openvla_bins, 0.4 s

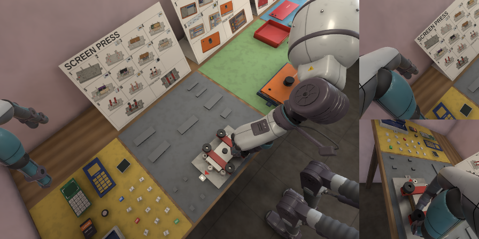R 205 99 583, 12 47 87, -99 12 7, 11, tips 20 36 153, 26 79 155, 9 56 78. L -280 55 371, 10 47 88, 43 77 -47, 119, tips 21 14 152, 30 -130 154, 6 -130 154. Camera 648, -10 -47 -88

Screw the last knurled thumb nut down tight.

128 128 128 132 145 159 0 129 128 128 128 128 128 128 128 128 128 128 128 128 128 128 255 128 128 128 128 128 128 128 128 128
